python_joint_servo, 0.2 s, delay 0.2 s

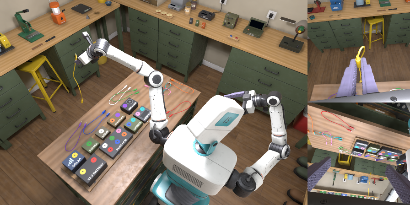R joints 85 20 -33 94 111 -97 -17, 382 21 381, -15 78 -61, -98 -19 0, 128. L joints 149 23 37 61 68 80 -25, 39 776 565, -6 76 -65, 100 7 0, 11. Torso joints 358. Base. Camera -477 -74 1325, 52 36 -77, 57 -82 1
right.servo_j([1.483, 0.343, -0.578, 1.647, 1.941, -1.685, -0.290])
right.gripper.move(0.128)
left.servo_j([2.607, 0.404, 0.653, 1.057, 1.180, 1.388, -0.439])
left.gripper.move(0.011)
torso.move(0.358)
base.move(0.000, 0.000, 0.000)

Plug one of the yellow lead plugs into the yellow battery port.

right.servo_j([1.483, 0.343, -0.579, 1.644, 1.941, -1.685, -0.292])
left.servo_j([2.605, 0.404, 0.653, 1.058, 1.181, 1.388, -0.438])
left.gripper.move(0.000)
base.move(-0.116, 0.000, -0.003)
